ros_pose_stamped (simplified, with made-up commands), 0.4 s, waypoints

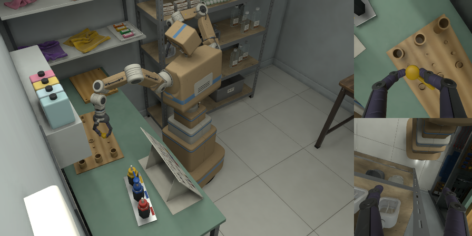R 314 -146 238, 0 0 -100, 0 100 0, 126, tips 0 -74 146, 0 74 147. L 71 708 144, -12 15 -98, 77 64 0, 24, tips 0 20 145, 0 -21 146. Base. Camera -1083 1292 1400, 50 -53 -68, -73 -68 -1
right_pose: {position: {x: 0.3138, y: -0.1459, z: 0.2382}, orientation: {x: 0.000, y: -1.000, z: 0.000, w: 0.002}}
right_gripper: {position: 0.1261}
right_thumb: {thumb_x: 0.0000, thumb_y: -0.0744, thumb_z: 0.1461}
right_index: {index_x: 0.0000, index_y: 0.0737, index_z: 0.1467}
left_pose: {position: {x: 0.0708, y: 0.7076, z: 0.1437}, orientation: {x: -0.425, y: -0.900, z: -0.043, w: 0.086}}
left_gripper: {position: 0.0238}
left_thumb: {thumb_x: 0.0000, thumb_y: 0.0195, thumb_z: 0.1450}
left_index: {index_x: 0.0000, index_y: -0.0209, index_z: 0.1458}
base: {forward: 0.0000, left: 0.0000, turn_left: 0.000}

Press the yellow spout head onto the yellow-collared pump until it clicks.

right_pose: {position: {x: 0.3139, y: -0.1456, z: 0.2383}, orientation: {x: 0.000, y: -1.000, z: 0.001, w: 0.001}}
right_index: {index_x: 0.0000, index_y: 0.0736, index_z: 0.1468}
left_pose: {position: {x: -0.0791, y: 0.7284, z: 0.1733}, orientation: {x: -0.348, y: -0.933, z: -0.032, w: 0.091}}
left_gripper: {position: 0.0092}
left_thumb: {thumb_x: 0.0000, thumb_y: -0.0114, thumb_z: 0.1286}
left_index: {index_x: 0.0000, index_y: 0.0239, index_z: 0.1181}
base: {forward: 0.0002, left: -0.0002, turn_left: 0.000}
